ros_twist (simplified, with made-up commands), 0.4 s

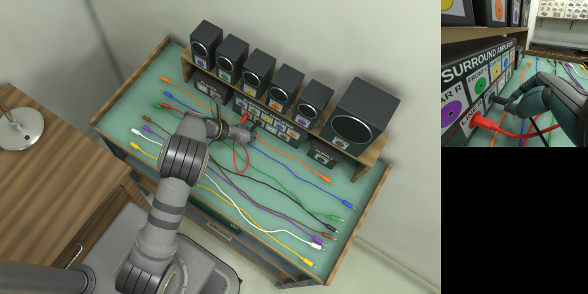R 562 38 36, 65 -7 -75, -5 -100 5, 0, tips 13 33 104, 15 47 106, 5 36 60. Base. Camera 111 -148 1062, 32 21 -92, 56 -83 0

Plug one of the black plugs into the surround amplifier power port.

twist: {linear: {x: 0.000, y: -0.009, z: -0.009}, angular: {x: 0.00, y: 0.00, z: 0.00}}
gripper: {position: 0.000}
thumb: {thumb_x: -0.001, thumb_y: 0.008, thumb_z: -0.004}
index: {index_x: 0.000, index_y: -0.007, index_z: -0.005}
middle: {middle_x: 0.000, middle_y: 0.000, middle_z: -0.009}
cmd_vel: {linear: {x: 0.000, y: 0.000}, angular: {z: 0.000}}
